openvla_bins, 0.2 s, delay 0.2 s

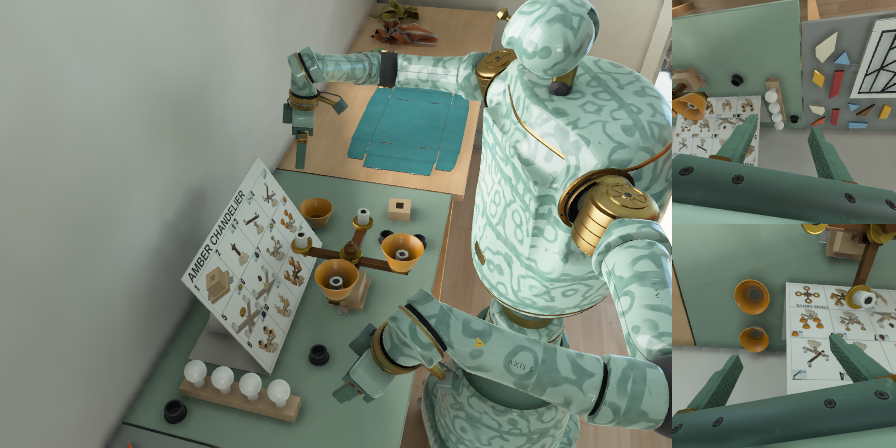R -85 -176 1366, -11 76 64, 5 64 -76, 106. L 29 224 843, -37 49 79, -57 55 -61, 62. Base. Camera 1047, -3 -76 -66

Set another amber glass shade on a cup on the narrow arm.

102 110 147 129 128 133 254 128 128 128 128 128 128 145 128 128 128
